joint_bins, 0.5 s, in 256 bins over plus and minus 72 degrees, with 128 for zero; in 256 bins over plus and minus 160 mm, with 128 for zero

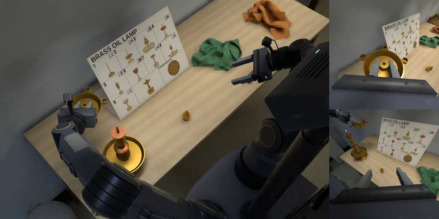R joints 26 -24 -17 132 41 56 73, 313 -279 289, 65 50 -57, 61 -79 0, 71. L joints 14 24 6 99 53 32 79, 590 173 263, 60 -60 -53, -71 -71 -1, 25. Torso joints 498. Base. Camera -48 428 1199, 39 -39 -84, -70 -71 0

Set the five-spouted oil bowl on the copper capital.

128 128 128 128 128 128 128 164 122 92 128 162 130 117 140 0 128 128 128 128
